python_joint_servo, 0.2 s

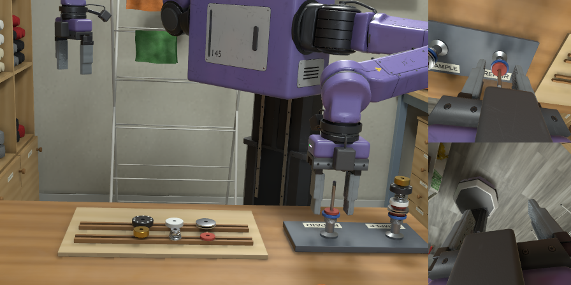R joints 170 -16 -24 131 41 -57 -25, 362 -340 219, 0 0 -100, 0 -100 0, 94. L joints 94 100 73 121 -69 -95 97, 364 442 70, 0 0 -100, 73 -68 0, 48. Torso joints 760. Base. Camera 1221 926 420, -72 -65 -25, -68 73 5
right.servo_j([2.960, -0.284, -0.427, 2.289, 0.714, -0.993, -0.435])
right.gripper.move(0.094)
left.servo_j([1.638, 1.743, 1.275, 2.109, -1.204, -1.650, 1.695])
left.gripper.move(0.048)
torso.move(0.760)
base.move(0.000, 0.000, 0.000)

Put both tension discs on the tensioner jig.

left.servo_j([1.644, 1.748, 1.286, 2.113, -1.189, -1.670, 1.702])
